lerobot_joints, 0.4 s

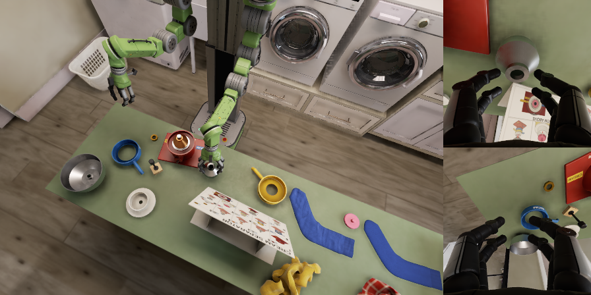R joints 6 -9 90 44 47 -134 -35, 577 -260 244, 32 -7 -95, 22 98 0, 40, tips 18 -28 147, 18 28 147, -18 27 146, -18 -28 146. L joints 2 11 47 45 24 -101 -38, 661 249 71, 32 13 -94, -39 92 0, 56, tips 18 36 147, 18 -36 146, -18 -36 146, -18 36 147. Torso joints 771. Base. Camera 981 417 1080, -40 -15 -90, -41 91 3
{"right_j1.pos": 6.2, "right_j2.pos": -9.2, "right_j3.pos": 89.7, "right_j4.pos": 44.1, "right_j5.pos": 47.4, "right_j6.pos": -133.9, "right_j7.pos": -35.0, "right_grip.pos": 32, "right_thumb_x.pos": 18.5, "right_thumb_y.pos": -28.0, "right_thumb_z.pos": 146.9, "right_index_x.pos": 18.4, "right_index_y.pos": 28.0, "right_index_z.pos": 146.6, "right_middle_x.pos": -18.4, "right_middle_y.pos": 27.3, "right_middle_z.pos": 146.2, "right_ring_x.pos": -18.4, "right_ring_y.pos": -27.7, "right_ring_z.pos": 146.5, "left_j1.pos": 2.0, "left_j2.pos": 10.9, "left_j3.pos": 47.2, "left_j4.pos": 45.0, "left_j5.pos": 24.4, "left_j6.pos": -101.4, "left_j7.pos": -38.3, "left_grip.pos": 44, "left_thumb_x.pos": 18.4, "left_thumb_y.pos": 35.8, "left_thumb_z.pos": 146.6, "left_index_x.pos": 18.4, "left_index_y.pos": -35.7, "left_index_z.pos": 146.1, "left_middle_x.pos": -18.4, "left_middle_y.pos": -35.6, "left_middle_z.pos": 146.3, "left_ring_x.pos": -18.4, "left_ring_y.pos": 35.6, "left_ring_z.pos": 146.7, "t1.pos": 771.4, "forward.pos": 0.0, "left.pos": 0.0, "turn_left.pos": 0.0}

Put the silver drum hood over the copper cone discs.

{"right_j1.pos": 6.2, "right_j2.pos": -9.1, "right_j3.pos": 89.7, "right_j4.pos": 44.1, "right_j5.pos": 47.4, "right_j6.pos": -133.9, "right_j7.pos": -35.0, "right_grip.pos": 32, "right_thumb_x.pos": 18.5, "right_thumb_y.pos": -28.4, "right_thumb_z.pos": 146.8, "right_index_x.pos": 18.4, "right_index_y.pos": 29.0, "right_index_z.pos": 146.5, "right_middle_x.pos": -18.4, "right_middle_y.pos": 27.5, "right_middle_z.pos": 146.2, "right_ring_x.pos": -18.4, "right_ring_y.pos": -27.7, "right_ring_z.pos": 147.2, "left_j1.pos": 2.0, "left_j2.pos": 10.7, "left_j3.pos": 47.3, "left_j4.pos": 45.1, "left_j5.pos": 24.4, "left_j6.pos": -101.4, "left_j7.pos": -38.3, "left_grip.pos": 27, "left_thumb_x.pos": 18.4, "left_thumb_y.pos": 23.8, "left_thumb_z.pos": 146.7, "left_index_x.pos": 18.4, "left_index_y.pos": -24.5, "left_index_z.pos": 146.1, "left_middle_x.pos": -18.4, "left_middle_y.pos": -23.8, "left_middle_z.pos": 146.3, "left_ring_x.pos": -18.4, "left_ring_y.pos": 23.7, "left_ring_z.pos": 146.8, "t1.pos": 771.4, "forward.pos": 0.0, "left.pos": 0.0, "turn_left.pos": 0.0}
